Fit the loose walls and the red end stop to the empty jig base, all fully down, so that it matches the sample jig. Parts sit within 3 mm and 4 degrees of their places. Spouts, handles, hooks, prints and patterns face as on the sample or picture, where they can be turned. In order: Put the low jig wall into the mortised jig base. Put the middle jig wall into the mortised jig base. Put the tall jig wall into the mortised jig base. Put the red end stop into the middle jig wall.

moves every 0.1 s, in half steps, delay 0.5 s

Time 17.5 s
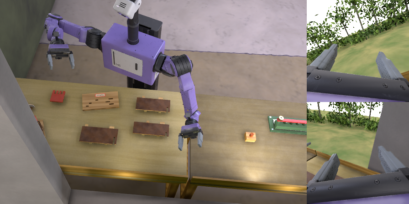C556 R406804494531507405409473469094e367841616 L566853412490480403417555497094e552786488

L499524507531424494500e554530492
L493540519551426496500e553532491
L483558530572434497500e550534490
L470570545590444500500e550538490
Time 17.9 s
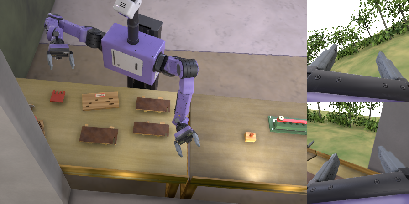C556 R406804494531507405409473469094e367841616 L566852408522470407428559464094e561789486

L455576559605458506500e549540492
L438572571616474512500e550542494
L421562581622492520500e549542497
L406546593626510529500e553544500
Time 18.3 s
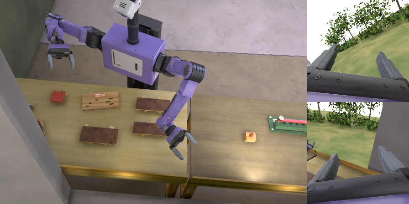C556 R406804494531507405409473469094e367841616 L565857410560490420449571453094e569794484

L396530599626528542500e558550506
L398514599620542558500e575566513
L417506583598546573500e588584523
L444502559574542582500e596598535
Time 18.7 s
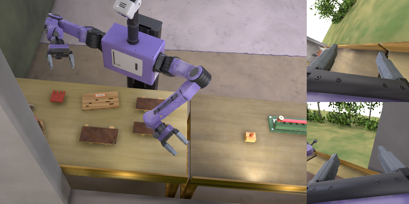C556 R406804494531507405409473469094e367841616 L555870421573539443450587495094e577801483

L466498536553532584500e592608541
L477492522536526582500
L483482515524522579500
L487474510514520577500
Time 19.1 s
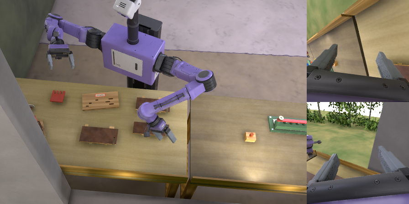C556 R406804494531507405409473469094e367841616 L538873437545586477435549558094e589811485

L493466508508516574500
L503464505504514569500
L507462501498510563500
L513462499494508558500e518576549
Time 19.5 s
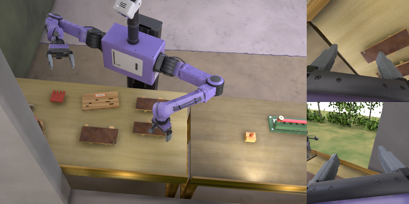C556 R406804494531507405409473468094e367841616 L533872442501600496435504576094e600824490

L515464499491506551500e512564545
L517466499490504544500e511552543
L517472499491502537500
L517476499492500530500
